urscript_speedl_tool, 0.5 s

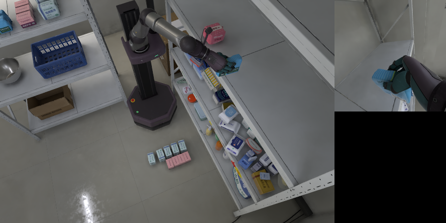R 262 899 750, 74 58 32, 44 -7 -90, 28, tips 16 23 125, 21 65 126, 4 66 126, -13 62 123, -28 62 110. Camera 2365, -5 88 47, 100 6 0

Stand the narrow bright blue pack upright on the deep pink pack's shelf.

speedl(in_tool([0.016, 0.002, 0.142, -0.02, -0.01, -0.04]), a=5)
rq_move(221)
set_thumb([0.000, 0.000, 0.000])
set_index([0.000, 0.000, 0.000])
set_middle([0.000, 0.000, 0.000])
set_ring([0.000, 0.000, 0.000])
set_little([0.000, 0.000, 0.000])
